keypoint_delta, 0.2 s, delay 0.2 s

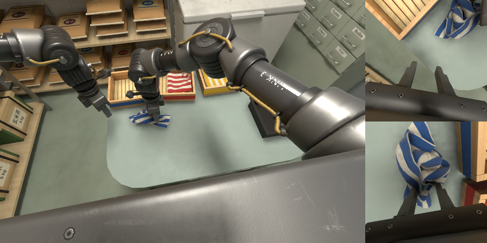R -120 648 404, 0 100 0, -15 0 99, 41. L -308 559 366, 0 100 0, 71 0 -70, 41. Camera 681, 0 87 49, 100 0 0

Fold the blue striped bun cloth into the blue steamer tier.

R500501499498500516503500484 L500500500
